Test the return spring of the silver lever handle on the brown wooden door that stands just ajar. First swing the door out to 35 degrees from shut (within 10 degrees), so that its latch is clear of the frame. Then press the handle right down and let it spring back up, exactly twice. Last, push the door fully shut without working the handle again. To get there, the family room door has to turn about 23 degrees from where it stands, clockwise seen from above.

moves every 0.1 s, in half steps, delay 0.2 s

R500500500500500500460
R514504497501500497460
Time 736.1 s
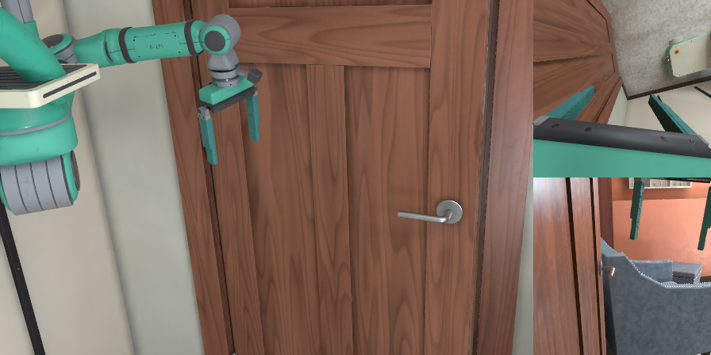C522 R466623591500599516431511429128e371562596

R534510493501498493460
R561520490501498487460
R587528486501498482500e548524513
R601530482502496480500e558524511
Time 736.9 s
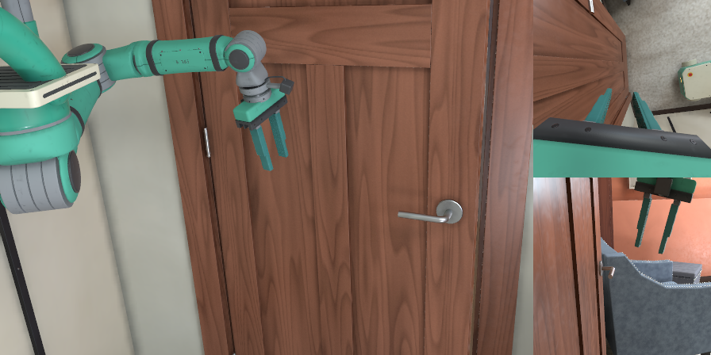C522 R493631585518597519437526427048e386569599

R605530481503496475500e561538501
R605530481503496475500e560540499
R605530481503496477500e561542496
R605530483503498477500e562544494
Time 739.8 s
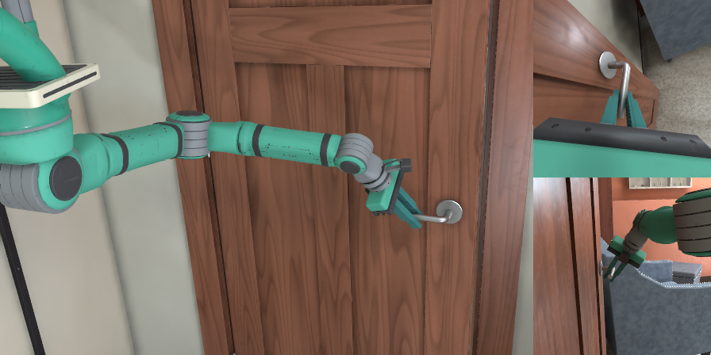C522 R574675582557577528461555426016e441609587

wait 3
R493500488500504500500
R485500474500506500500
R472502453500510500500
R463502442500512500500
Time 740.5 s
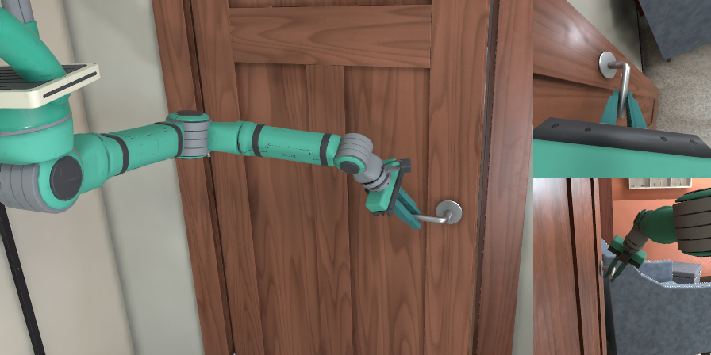C522 R574675581557577527460555426017e440609587

R453502433500516500500e466500516
R447502429500516500500e466498516
R443502428499516503500e465500514
R441502431499516503500e465502514
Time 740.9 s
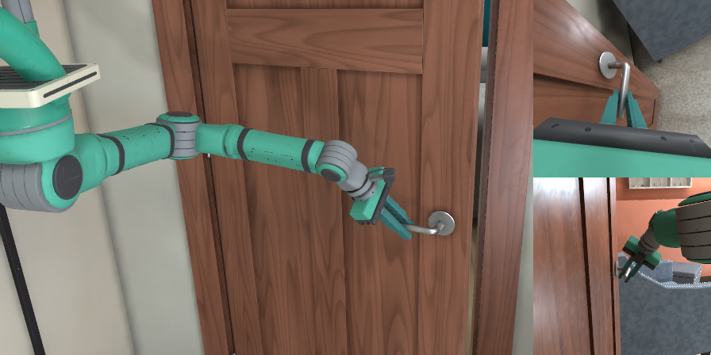C522 R565675568560577521454556431017e434610590

R439502436498516501500e464502513
R437502437500516500500
R434502439501516502500
R434502440499514503500
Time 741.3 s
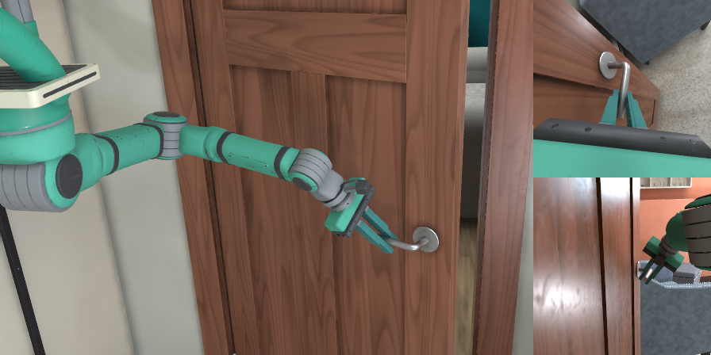C522 R551675553563577513445556438017e426611593

R437502448499514503500e467498509
R445502456501512502500e471494508
R458502467501510502500
R472502479
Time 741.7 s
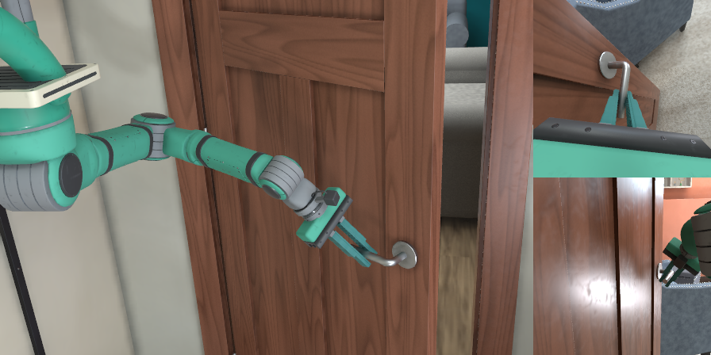C522 R537675540564577506438555445017e417611596

R487502490500502500500
hold
hold
R500500500500500500500
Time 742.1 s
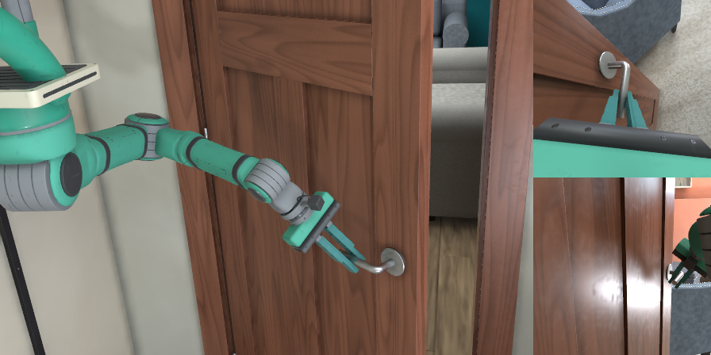C522 R532675536564577503435555447017e413612597

hold
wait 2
R500500500500500500517
hold
hold
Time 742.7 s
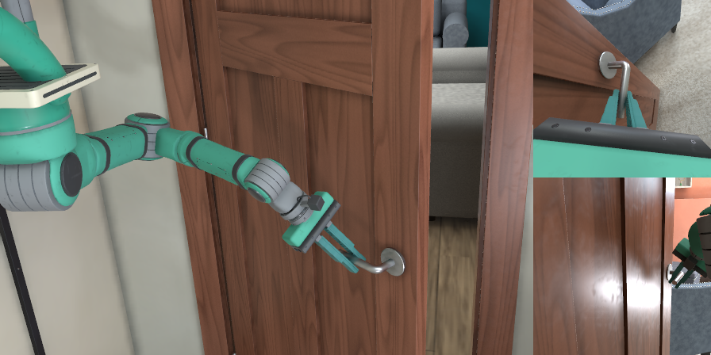C522 R532675536564577503435555447017e413611597

hold
hold
R494490500496498502500
R485480500493496503500
R473470498489494505500
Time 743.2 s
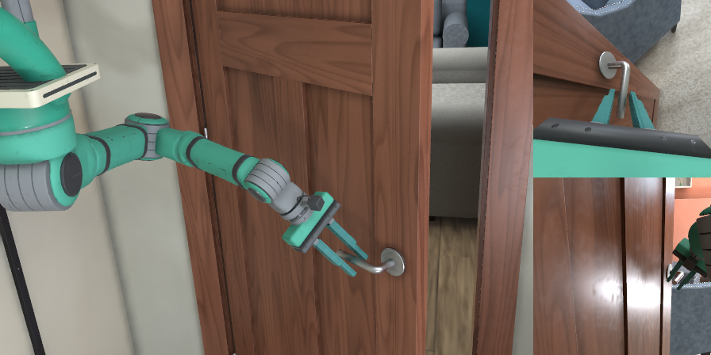C522 R531675536563577503435555447034e413611597

R468462496483494507500
R477462503482492508500
R494466511479492507476
R505480511479492507500
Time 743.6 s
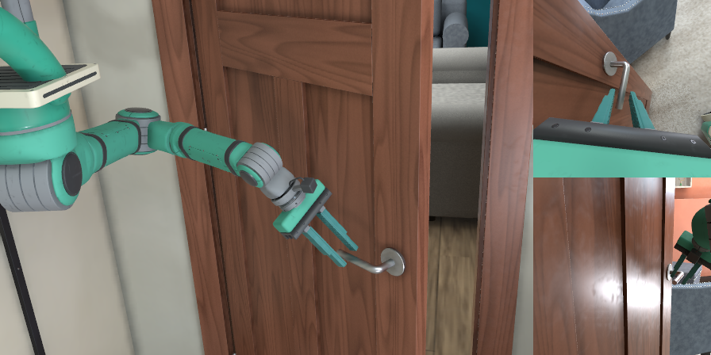C522 R526667536560580498436547439034e409608599

R510494509483492507500
R509508505489496505500
R503518503e499506498
R501520502
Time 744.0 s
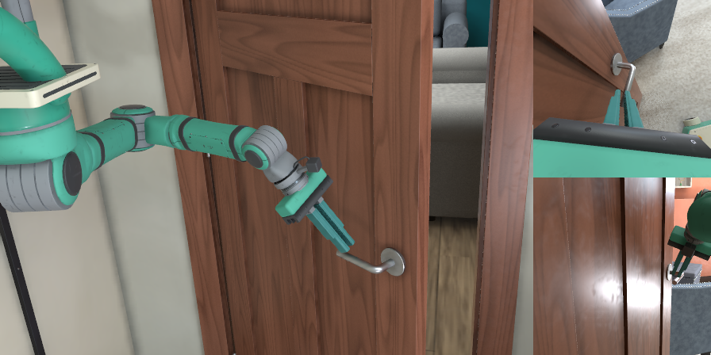C522 R527664538557582490438534429009e406606599

R503520501
R502520499
R501522497
R504534494
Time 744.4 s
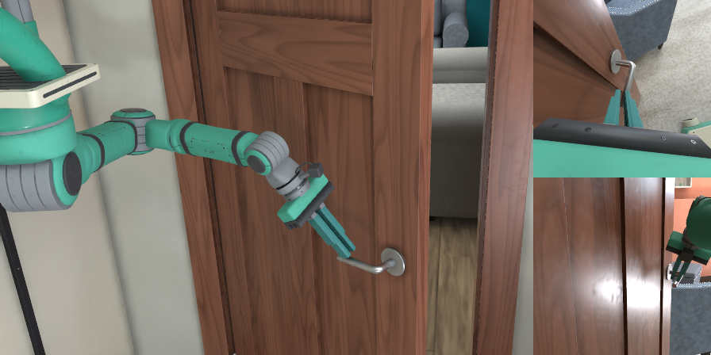C522 R527668538556582489438533429009e406608599

R509546490
R512548487
R513544484
R511534485
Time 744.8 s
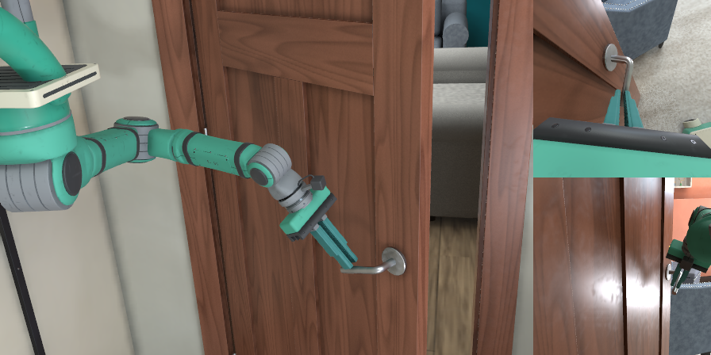C522 R528675537556582490438534429009e407613598

R509526485e517512495
R507520486
R507520486
R508522484
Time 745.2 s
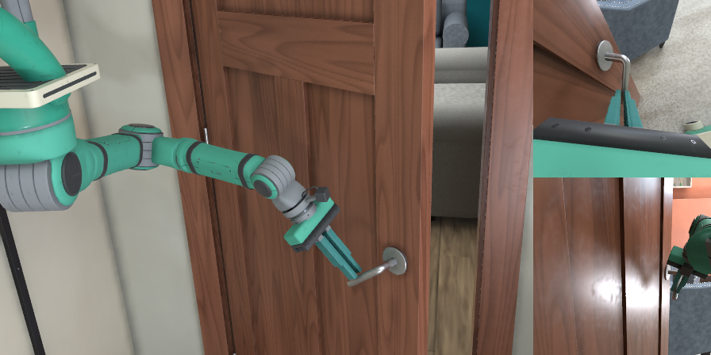C522 R530680536557581490439534429008e409617597

R509524481
R511528478
R511530474
hold
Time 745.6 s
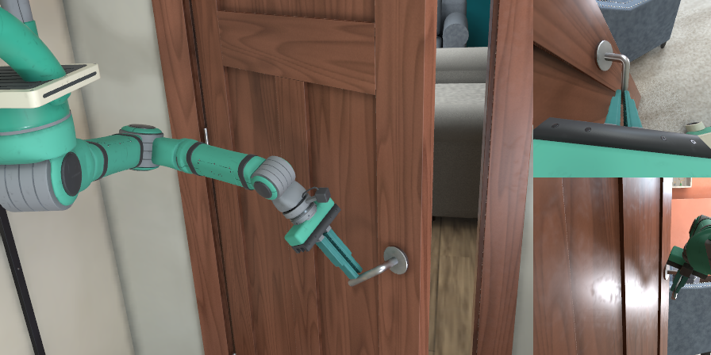C522 R530680536558581491440535428006e409618596

hold
R500514485
R493490503
R485460511
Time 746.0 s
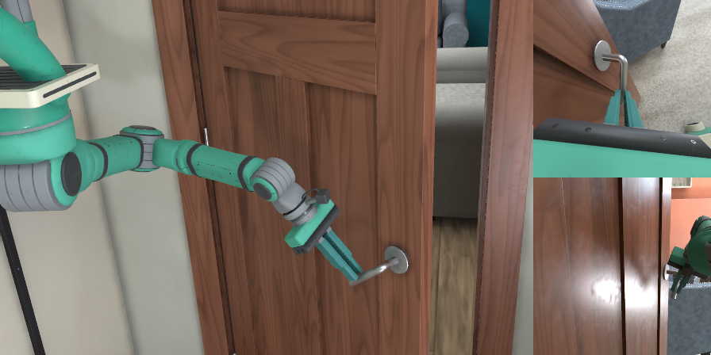C522 R530680535558581491440535428012e409619596

R484444513e486448512
R491438510e494446511
R496442506e499456507
R499466503e502474504
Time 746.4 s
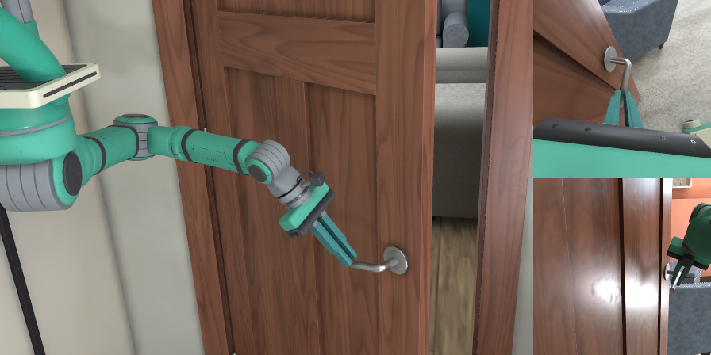C522 R527670537557582489438534429010e406612598

R501488502
hold
hold
R501510502
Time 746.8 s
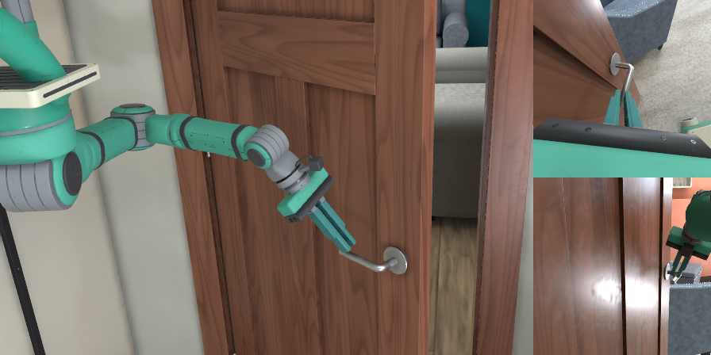C522 R527664538556582489438533429009e406606599

R501518502
R501520502
R500518500
R502520499
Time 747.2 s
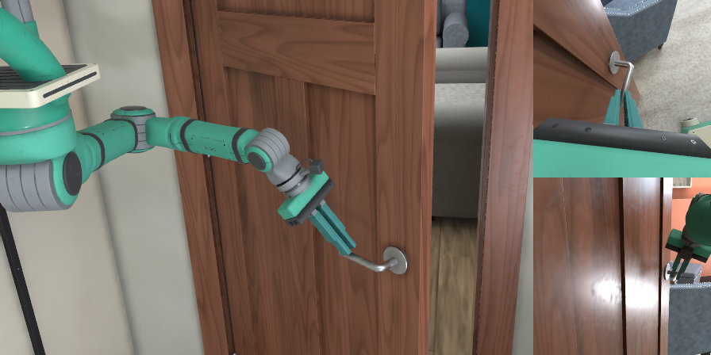C522 R527666538556582489438533429009e406607599

R504524498
R506536493
R508546488
R510546483
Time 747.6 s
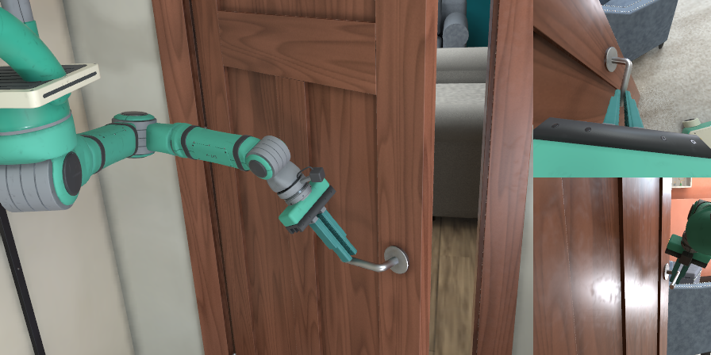C522 R528671538557582490438534429010e406610599

R512540482e518524492
R512530482e518514492
R510522483
R508516484
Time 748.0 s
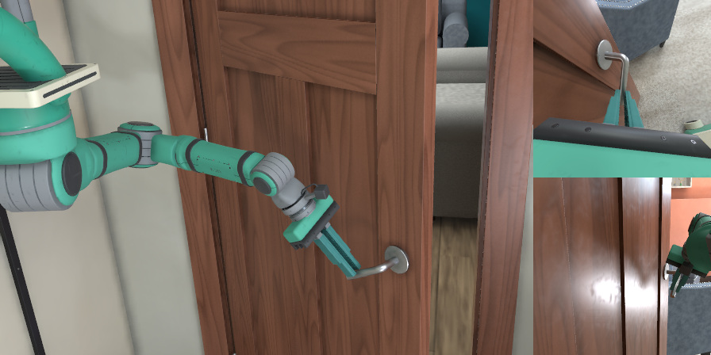C522 R530679536557582490439534429010e408616597

R507512486
R507512486
R507512484
hold
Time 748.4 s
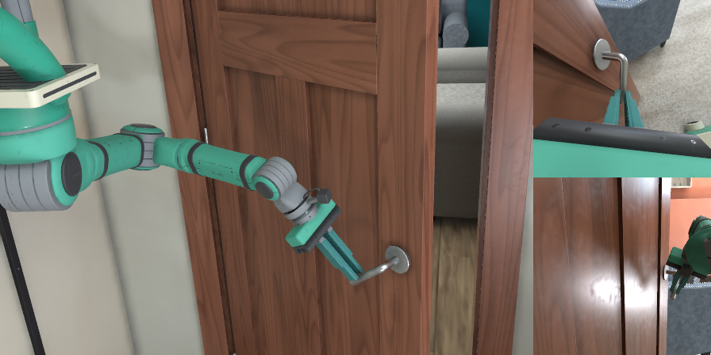C522 R530681536557582491439534429011e410618596

R505510485
R498500490
R493486499
R488460507
R487440510
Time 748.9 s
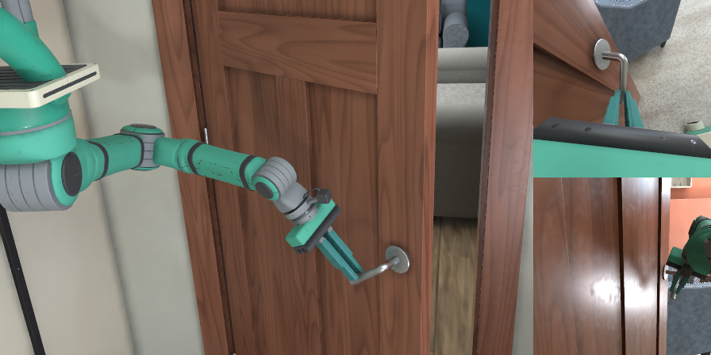C522 R530680536557582491439534429011e409617597

R492432506e494448511
R498436505e499448509
R506448515506500498500
R512460519511502495500
